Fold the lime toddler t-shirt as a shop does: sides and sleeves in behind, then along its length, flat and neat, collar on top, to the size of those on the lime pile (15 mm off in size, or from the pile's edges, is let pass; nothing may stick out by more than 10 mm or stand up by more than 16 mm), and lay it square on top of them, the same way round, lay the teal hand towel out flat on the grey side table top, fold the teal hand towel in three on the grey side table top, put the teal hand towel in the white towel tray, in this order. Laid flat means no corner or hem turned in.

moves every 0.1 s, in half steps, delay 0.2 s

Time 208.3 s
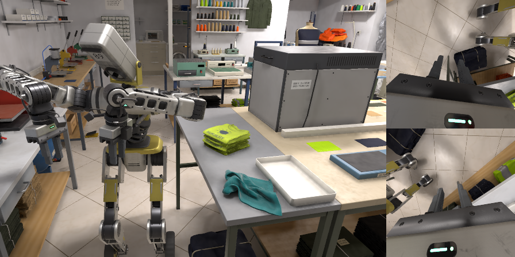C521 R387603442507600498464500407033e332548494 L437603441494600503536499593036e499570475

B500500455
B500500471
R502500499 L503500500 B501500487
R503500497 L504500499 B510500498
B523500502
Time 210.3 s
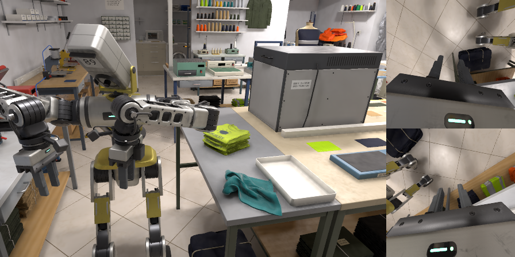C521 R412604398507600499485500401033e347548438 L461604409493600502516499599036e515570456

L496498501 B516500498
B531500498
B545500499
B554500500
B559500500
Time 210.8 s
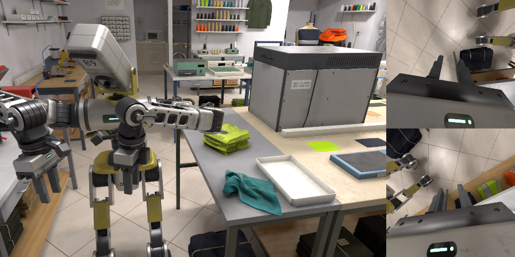C521 R414603390507600499485500401033e349548431 L463603400493600501516500599036e516570449

B558500500
B553500499
B543500499
B530500499
B515500500
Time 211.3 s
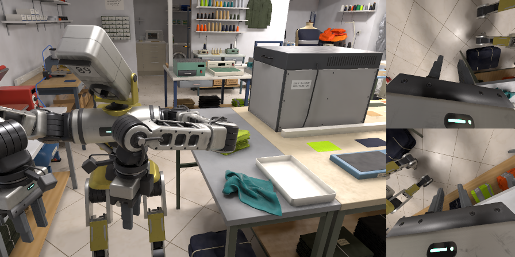C521 R421604358507600499485500401033e356548397 L470604368493600502516499599036e524570415

B503500502
B498500508
B499500516
B500500523
B501500531
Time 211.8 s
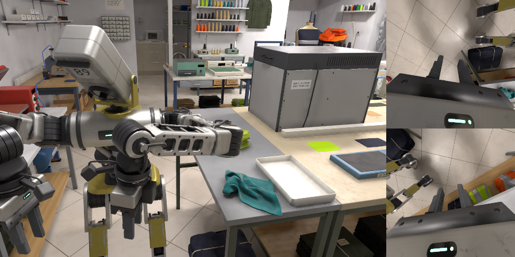C521 R423603354507600499487500401033e358548393 L472603366493600502514499599036e525570412

L501500502 B501500538
B500500545
R503500500 B500500551
B500500557
B500500562
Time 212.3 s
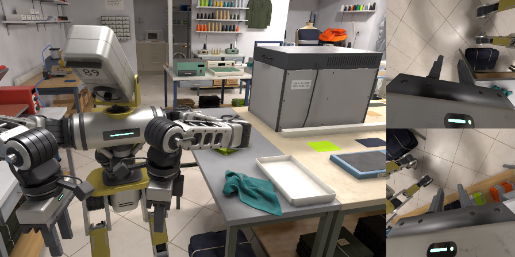C521 R444603354507600500503500400033e373548381 L490603373493600500498499600036e535570428

L501500502 B500500567
B500500572
B500500576
B500500578
B500500580
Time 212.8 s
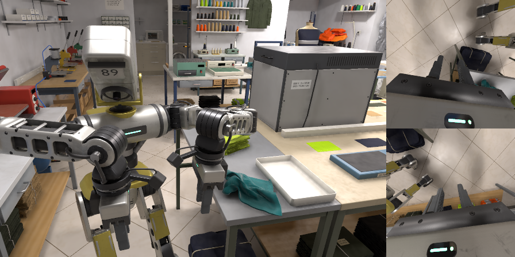C521 R476603360507600502528500404033e400548369 L515603391493600499472499596036e544570455

R500500500 B500500582
B500500583
B500500583
B500500582
B500500580
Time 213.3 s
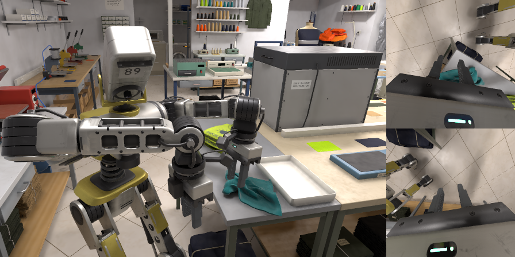C521 R510603378506600504557500418033e436548363 L538603419494600497444499583036e546570490

B500500578
B500500576
B500500572
B500500568
B500500563
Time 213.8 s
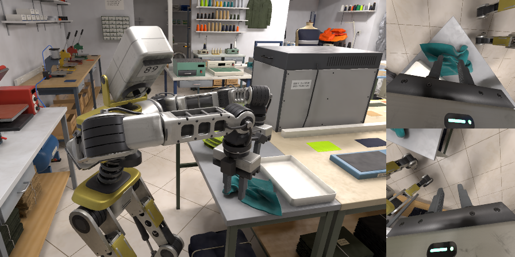C521 R534603401504600505576500435033e463548366 L550603449495600495424499565036e540570516

B500500558
B500500551
B500500545
B500500538
L502500499 B500500532
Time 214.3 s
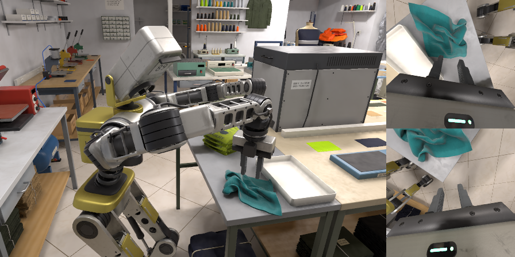C521 R548603425503600506589500454033e488548376 L554603475496600494412499547036e528570539

R499500498 B500500524
L500500497 B500500516
R500500497 B500500508
R500500497
hold
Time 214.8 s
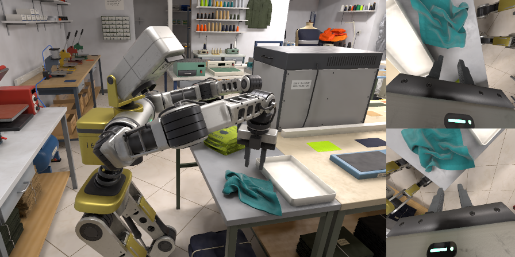C521 R552603436503600506593500463033e499548382 L554603486497600494408499538036e521570548

hold
hold
R503506500 L504506499
R506514501500502500503 L507514496
R513528503498504501500 L513528494502500499500
R517540505497506503500 L521540491
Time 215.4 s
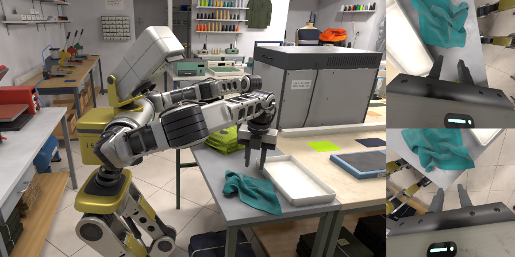C521 R553604436503600507593500463033e499549382 L554604486497600494408500538036e521570548

R521548506496506501500 L525548490504502499500
R522550505497506500500 L527552489504502499503
R522552505498506501500e521516519 L527552489
R521554506497506503503 L528552490503500497500
R521552506496506501500 L528554490
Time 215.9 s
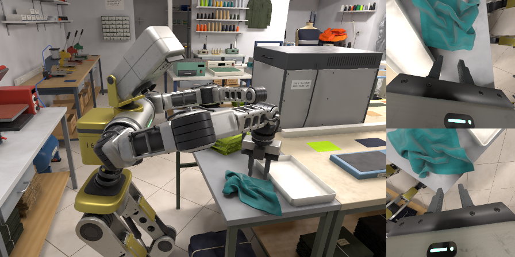C521 R557615437502600504591500458036e504553385 L559615483498600497408499539039e522575544

R522552505497506500500 L528552487503500497500
R521548504497506500500 L524548488
R517542505498506501500 L524542491503502497500
R514530504498504501500 L516532495
R508520504 L511520494
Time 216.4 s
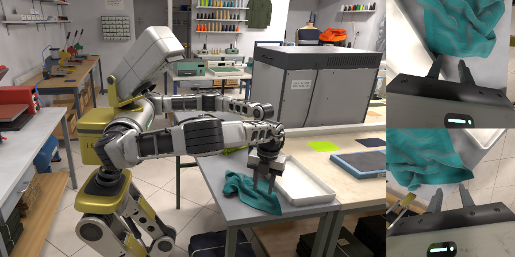C521 R563629438500600501588500453039e510559391 L567629480499600499408499539039e524581537

R503508500
R500502500
hold
hold
hold
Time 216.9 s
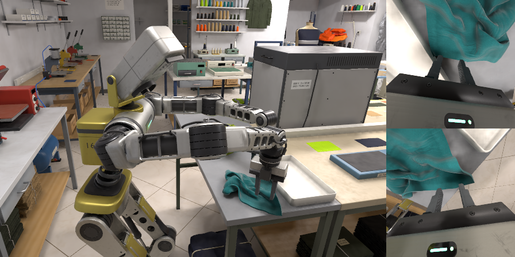C521 R565634439500600500587500451039e512562393 L569634479500600500408500540039e524584534

hold
R502506499 L500506500
R502514499 L500514500e500502503
R503522497500502500500 L499522498e500504503
R504526499e505506506 L500526497
R503530497 L500530497
R505528496499500498500 L499528496499500498500
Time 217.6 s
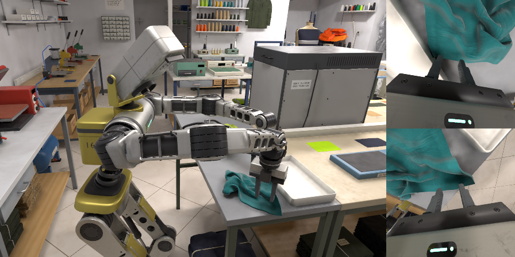C521 R565636439500600500587500451039e513563393 L569636479500600500408500540039e524584535

R503524497 L497524497
R503516500 L499518498
R502508499
R502502499
L500500500
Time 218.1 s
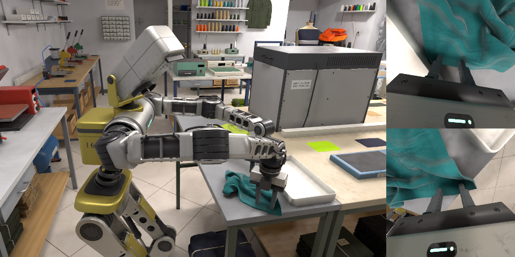C521 R566643438500600500587500451039e514566394 L569643478500600500408500540039e524588535

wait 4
R500502500 L500504500
R500504500 L500506500
R500504500 L500506500
R500504500 L500504500
L500506500
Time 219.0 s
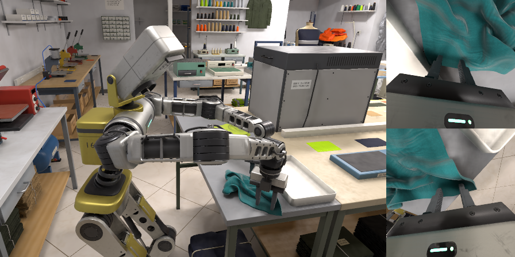C521 R566644438500600500587499451039e514566394 L569644478500600500408500540039e524588534

R500504500 L500506500
L500508500
R500504500
R500504500
R500504500
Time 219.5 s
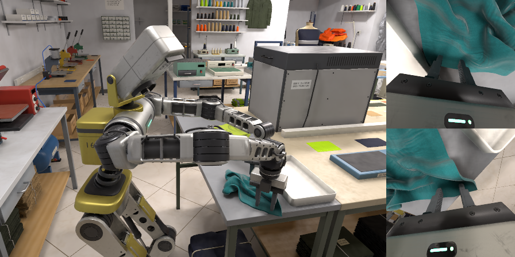C521 R566644438501600500587499451039e514566394 L569645478500600500408501540039e524589534

R500506500
L500508500
hold
hold
hold
R500506500
hold
hold
hold
hold
L500506500
hold
L500508500
hold
hold
hold
R500508500
hold
R500506500
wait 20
R500508500
hold
R500506500
hold
hold
hold
hold
hold
hold
hold
R500508500
hold
R500506500
hold
hold
hold
R500508500498500501494 L500508500500500500495
hold
R499506498
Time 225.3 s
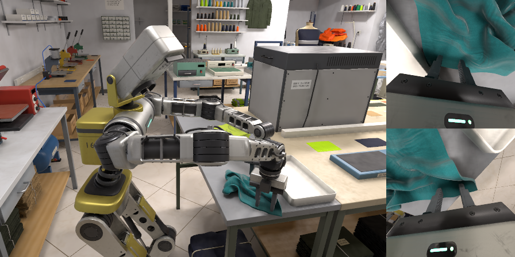C521 R566645438501600500587499451039e514567394 L569645478501600500408501540039e524589534

R499506498501500502500
hold
L501508502
hold
R500508500
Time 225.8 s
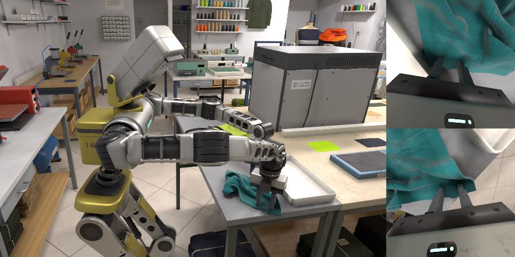C521 R566645438500600500587500451033e514567394 L569645478501600499408501540034e524589534

hold
hold
hold
hold
R499506498
hold
hold
hold
hold
R500508500
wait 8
R500506500
hold
hold
R500508500
hold
hold
hold
hold
hold
hold
hold
R500506500
hold
hold
hold
R500508500
hold
hold
hold
hold
hold
hold
R500506500
hold
R500508500500500500494 L501508502501500502494
hold
R500506497
hold
R500508497500500500495 L500508500500500500494
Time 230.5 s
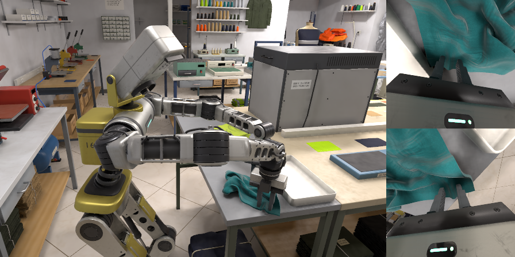C521 R566645438501600500587499451027e514567394 L569645478500600500408500540028e524589534

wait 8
R500510500
hold
R499508498
hold
hold
hold
hold
L501506502
hold
L500508500
hold
hold
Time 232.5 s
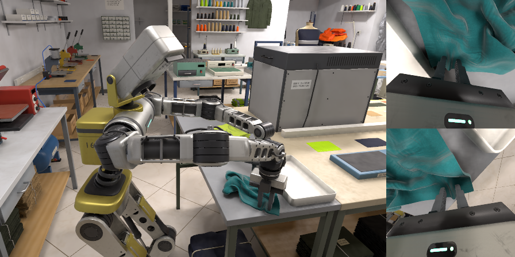C521 R566645438501600500587499451022e514567393 L569645478500600500408501540022e524589534

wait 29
R500508500500500503494 L501508502500500500494
hold
hold
hold
R500510497500500500494 L500508500501500502495
hold
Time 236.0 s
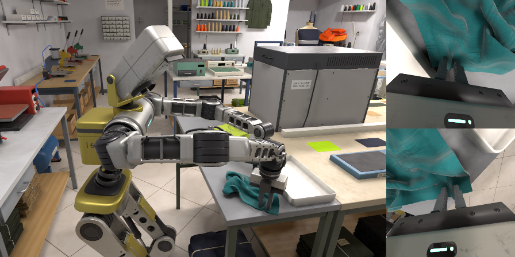C521 R566645438500600500587500451017e514567394 L569645478501600499408501540016e524589534

L500508500500500500497
hold
R500508500498500501496 L500510500501500502497
hold
R499510498 L500508500
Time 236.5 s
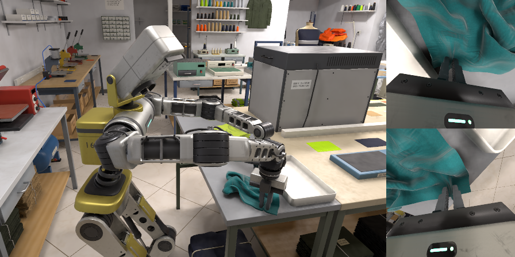C521 R566645438501600500587499451007e514567394 L569645478501600500408501540006e524589534

L500508500500500500500
hold
L500508500500500500490
hold
hold
R500508500
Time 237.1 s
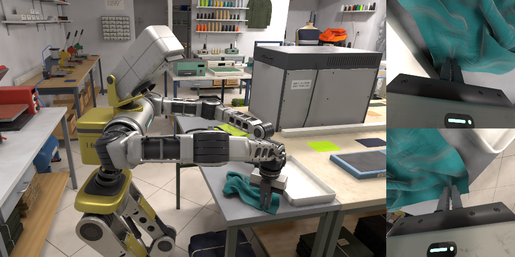C521 R566645438501600499587499451007e514567394 L569645478501600500408501540004e524589534

hold
R499510498
hold
hold
hold
hold
R499508498
hold
hold
hold
R500510500
hold
hold
hold
R499508498
hold
hold
hold
R500510500
hold
hold
hold
hold
hold
R499508498
hold
hold
hold
R500510500
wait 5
R499508498
hold
hold
R500510500
hold
hold
hold
hold
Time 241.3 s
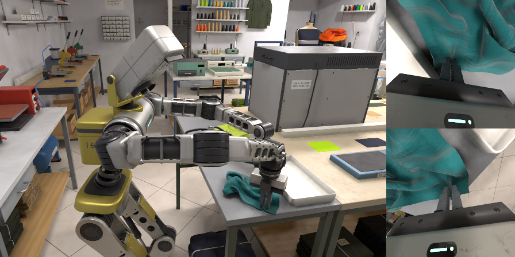C521 R566645438501600499587499451007e514567394 L569645478501600500408501539004e524589534

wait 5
R499508498
hold
hold
hold
R500506500 L501504502
R500502500 L500500500
R499492498 L500490500
R499480498 L500480500
R500468500 L501468502
R500462500 L500462500
R500458500502496499500 L500456500500496500500
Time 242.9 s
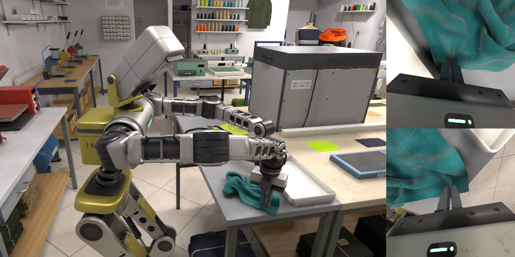C521 R566642438500600499587500451006e514566393 L569642478501600500408500540004e524588534

R498454501500490497500 L498454501499494498500
R494450502500486497500 L497450503497492500500
R488446502500482497500e484470490 L497446503496488498500
R483442501502482496500e480466488 L494444502497488497500
R478440502502482496495 L491440502497488497500
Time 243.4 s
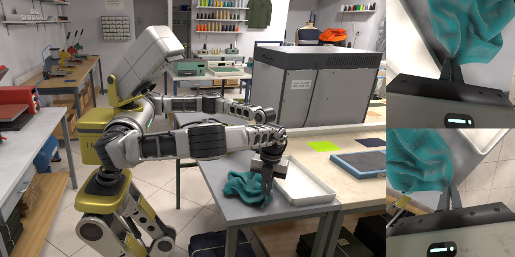C521 R565629438502600500591498458006e512561392 L569629478501600499406502535004e524582535

R477440503500482497500 L491438505497488497500e498468510
R475440505499482496500 L491438505497488497500e494464512
R477440506501482494500 L489440506496486498500e494468512
R477442503502482496500 L488442504496488498500e495472509
R478442505500486497500 L485442504497490497500
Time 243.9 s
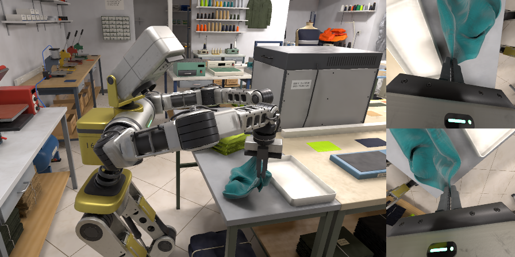C521 R559613439506600501596494474004e506553388 L566613480505600496403505524004e523574538

R478440505500492497500 L482440507499492496500
R478436505502494496500 L479438509499494496500
R478436505501494494500e479472496 L475436510497494497500
R478436508501494494500e477470501 L470434511497494497500e484452521
R476436509500494497500e480472501 L468434511497494497500e476444522
